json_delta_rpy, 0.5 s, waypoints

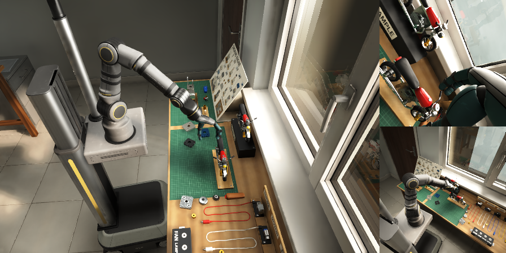R 450 -194 203, -4 -31 -95, 99 -12 0, 60, tips 12 3 105, 20 75 105, 5 76 105. Base. Camera 264 -956 998, 10 72 -68, 98 -19 -5

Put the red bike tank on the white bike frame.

{"arm": {"position": {"x": -7.0, "y": 3.6, "z": 4.0}, "rotation": {"roll": 0.0, "pitch": 0.3, "yaw": -0.1}, "thumb": {"thumb_x": 0.1, "thumb_y": 0.0, "thumb_z": 0.0}, "index": {"index_x": -0.1, "index_y": -0.2, "index_z": 0.8}, "middle": {"middle_x": 0.0, "middle_y": 0.1, "middle_z": -0.1}}, "base": {"forward": 0.0, "left": -0.1, "turn_left": 0.0}}
